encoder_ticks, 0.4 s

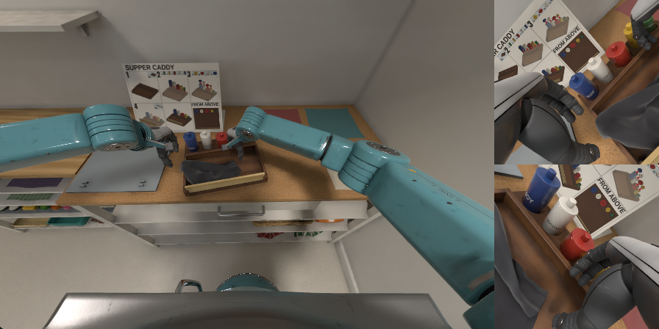R joints 73 7 -78 71 42 -63 43, 580 42 882, -2 -1 -100, 91 42 -3, 53, tips 14 11 124, 23 82 127, 4 78 125. L joints 89 60 -90 126 47 -76 76, 481 235 968, 0 0 -100, -100 -7 0, 45, tips 15 -17 125, 21 -77 125, 4 -76 126. Torso joints 309. Base. Head 0 52. Camera 143 0 1357, 62 0 -79, 0 -100 0
2883,2125,1156,2861,2523,1337,2537,53,14,11,124,23,82,127,4,78,125,3060,2728,1025,3484,2579,1183,2918,45,15,-17,125,21,-77,125,4,-76,126,309,0,0,2048,2049,2639

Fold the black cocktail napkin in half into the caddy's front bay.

2874,2083,1151,2842,2498,1295,2597,56,15,11,125,22,83,125,4,81,125,3060,2728,1025,3484,2579,1183,2918,45,15,-17,125,21,-77,125,4,-76,126,309,0,0,2048,2048,2640
